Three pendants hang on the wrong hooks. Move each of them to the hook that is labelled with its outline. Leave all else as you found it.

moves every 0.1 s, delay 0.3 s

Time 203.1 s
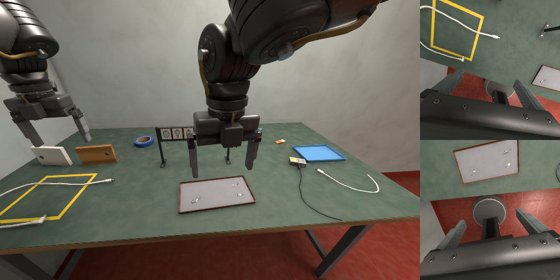C530 R508556314500600500598500520110e569473283 L396556343500600500598500520110e403494280

hold
B505500500
B517500500
B533500500
B546500500
B554500500
B555500500
B551500500
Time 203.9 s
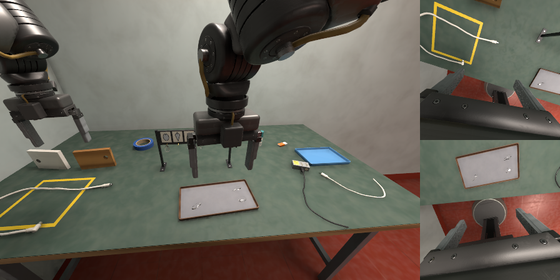C529 R508556315500600501598500520110e569473282 L396555344500600501598500520110e403494279

B540500500
B525500500
hold
hold
hold
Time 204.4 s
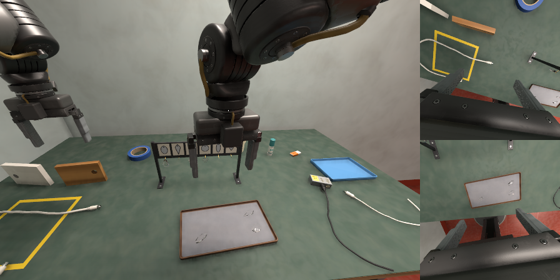C530 R508557314500600500598500520110e569473281 L396556343500600500598500520110e404494278

hold
hold
hold
hold
hold
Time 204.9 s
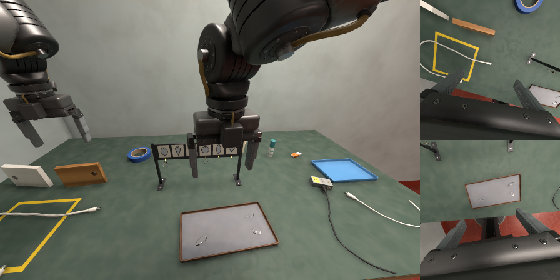C530 R508556314500600500598500520110e569473283 L396556343500600500598500520110e403494281

R499502503502500500460
R498506510505501501460e499503507
R496512519510502502460e499506515
R494516526515502502460e498510522
R493519531518502502460e494512525
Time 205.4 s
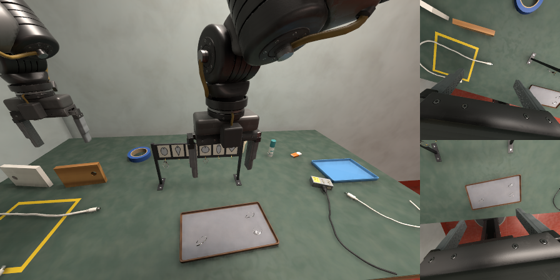C530 R508557315500600502598500520110e568473283 L396556343500600500598500520110e403494281

R492520533519502503460e490511522
R492520534520503503500
R492521534520503503500
R492521533521502503500
R492521533521502503500
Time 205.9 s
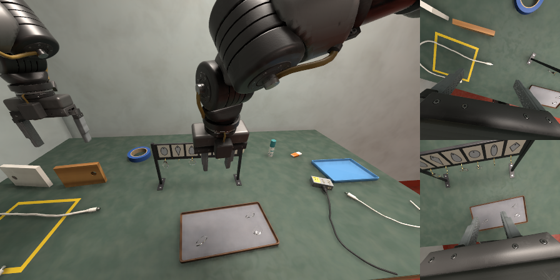C530 R505566329496596527599499516040e566477293 L396556343500600500598500520110e403494280

R493521532520503503500
R493522531520503503500
R494521527518502503500
R495518523516502502500
R497514517512502502500e469511504
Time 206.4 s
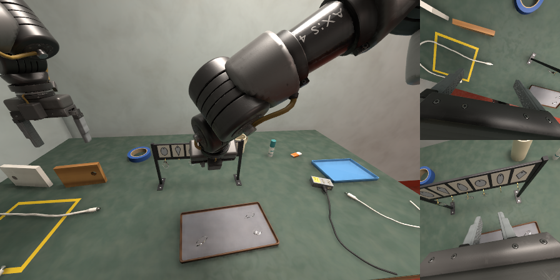C530 R501576346495581558599499511036e554481299 L396556343500600500598500520110e403494280

R497510511508501501500
R498506505
R500504502
R501502502
hold
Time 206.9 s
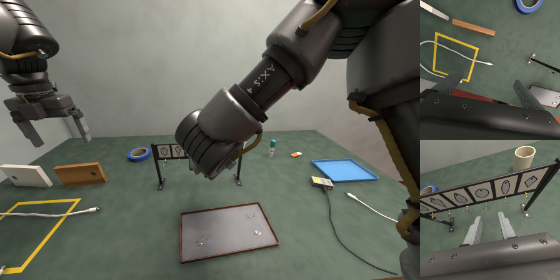C530 R499584355494567574600500508036e539487303 L396556343500600500598500520110e403494280

hold
hold
R499502503
R498506507
R496510513
R495511517
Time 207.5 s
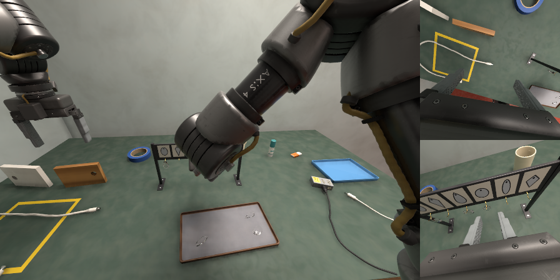C530 R499584355494567574600500508036e538488304 L396556343500600500598500520110e403494280

R496508518
R498505515501500501500e506511515
R499502509e508510514
R500501504e507508511
hold
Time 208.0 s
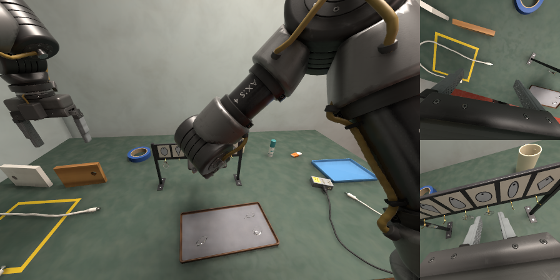C530 R497588361494567574600500508036e537493309 L396556343500600500598500520110e403494280

R500500501
hold
hold
hold
R500500499500500500482
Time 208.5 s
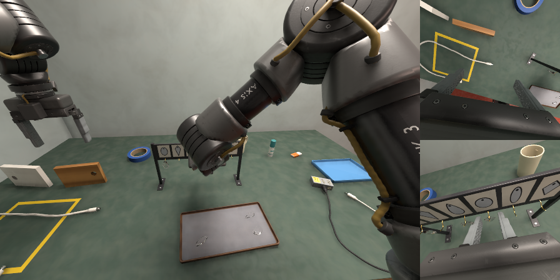C530 R497589364494566574600500508036e540496313 L396556343500600500598500520110e403494280

hold
hold
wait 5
R500499499492500499500
R501499497483500498500
R501499496478500498500
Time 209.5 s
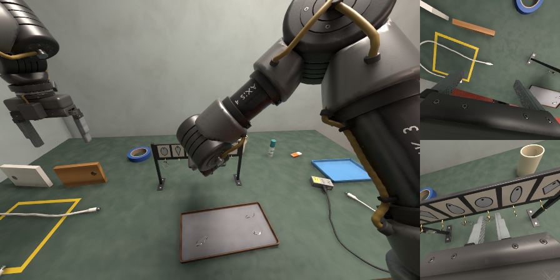C530 R497589364494566574600500508023e540496313 L396556343500600500598500520110e403494280

R501499495478499499500
R500498495479500498500
R500498494480500498500
R500497494482500498500
R501496493486500499500
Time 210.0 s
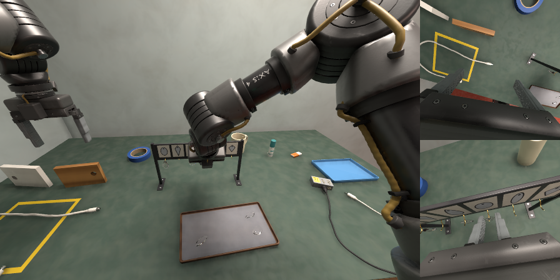C530 R497589363495583555600500508023e549495316 L396556343500600500598500520110e403494280

R503495491492500500500
R508494488497500500500
R519495488
R529495490
R539497496
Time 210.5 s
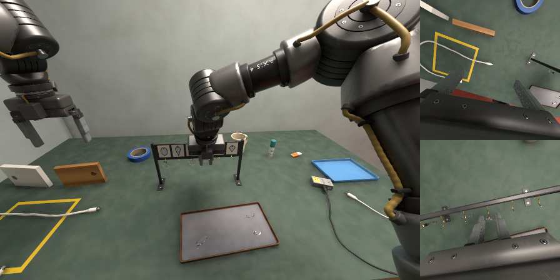C530 R497587359497595531600500508023e553496317 L396556343500600500598500520110e403494280

R544498501e539496495
R541501506e534496494
R532502509e517488486
R521504510e498483481
R512502510e487482481
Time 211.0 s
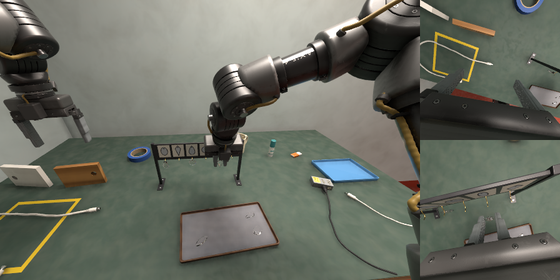C530 R512585356497595531600500509023e568494315 L396556343500600500598500520110e403494280

R505501508e488489489
R502501505e493496496
hold
R500501501
hold
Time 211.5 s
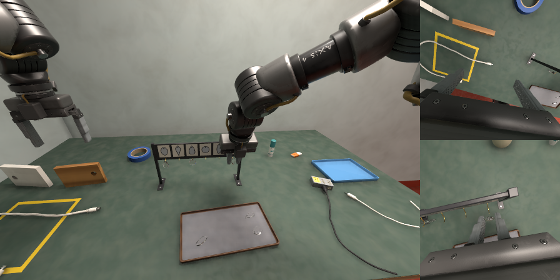C530 R522586361498595531600500508023e569487309 L396556343500600500598500520110e404494281

hold
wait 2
R500500500500501500500
R500501501e502503504
R500502502
R500502503501500500500
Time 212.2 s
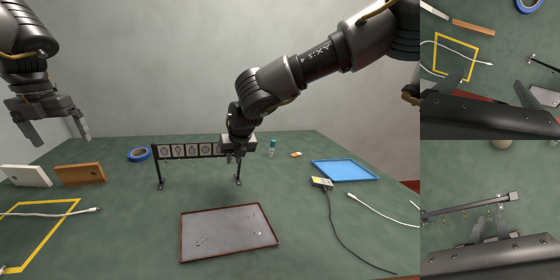C530 R522587361497595531600500508023e568487308 L396556343500600500598500520110e403494280

R500502504505500500500e502504503
R499503505510500501500e506506506
R499503505515500501500e510509510
R500502505518500502500e508511512
R500502505520500501500e504512512
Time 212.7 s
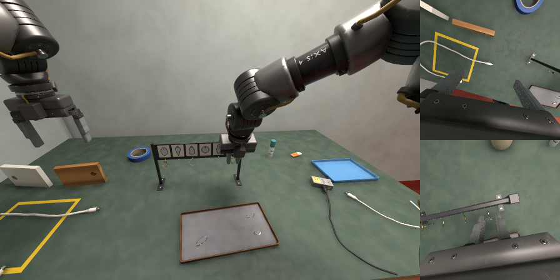C530 R522588362498594533600500508023e569489310 L396556343500600500598500520110e403494280

R500501504520500501500e497512512
R499500503520500501500e492514514
R499500503519500502500e488515515
R499501502513500501500
hold
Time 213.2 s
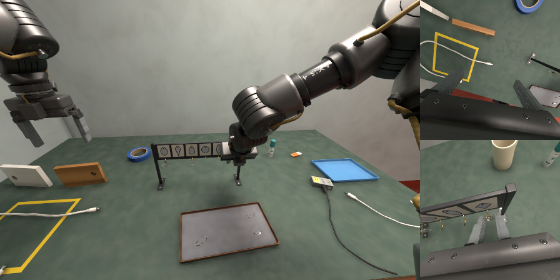C530 R522589365496580559600500507023e571494315 L396556343500600500598500520110e403494280

hold
hold
hold
R501500500500500500517
hold
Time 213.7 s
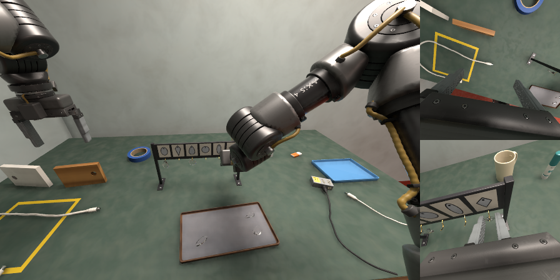C530 R522589366495568573600500507023e567498319 L396556343500600500598500520110e403494280

R500499500
hold
hold
hold
R500500498
R501500494
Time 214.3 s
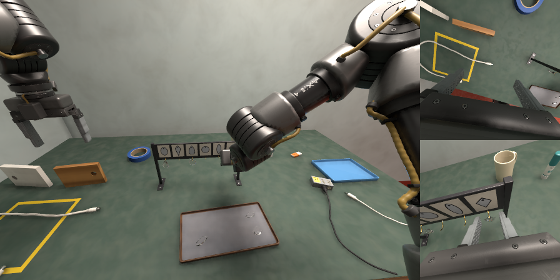C530 R522589366495568573600500507040e567498319 L396556343500600500598500520110e403494280

R499500488
R497500483
R489500481
R479500481
R465501484
R455502488501500500500
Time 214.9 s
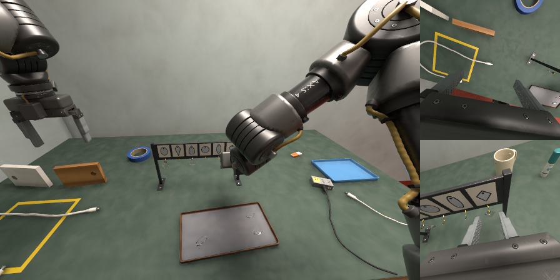C530 R521589362495568573600500507040e565496318 L396556343500600500598500520110e403494280

R449502493
R449502496
R453501501e462507493
R461501506e471507495
R470500510
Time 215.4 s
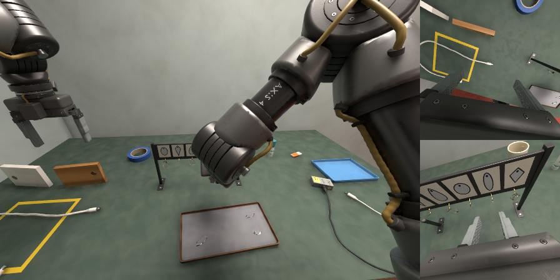C530 R504589355495567574600500507040e544495314 L396556343500600500598500520110e404494280

R479500514
R488500515
R495500515501500501500
R499500511
R500499507
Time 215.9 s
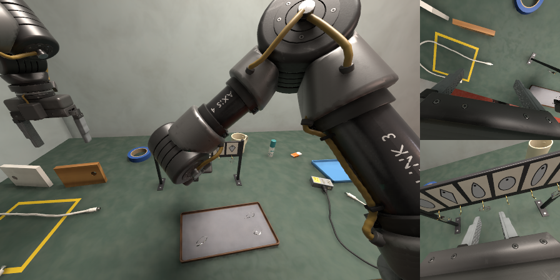C530 R486590358495568574600499507040e531499313 L396556343500600500598500520110e403494280

hold
R500500501
hold
hold
hold
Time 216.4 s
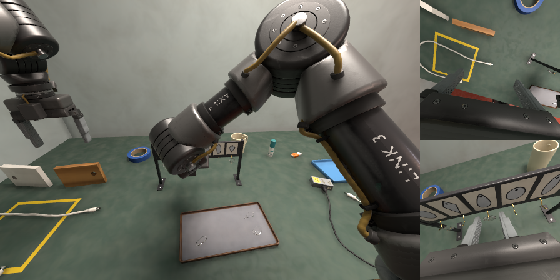C530 R485590363495567574600500507040e531501315 L396556343500600500598500520110e403494280

R500500500500500500482
hold
hold
hold
hold
hold
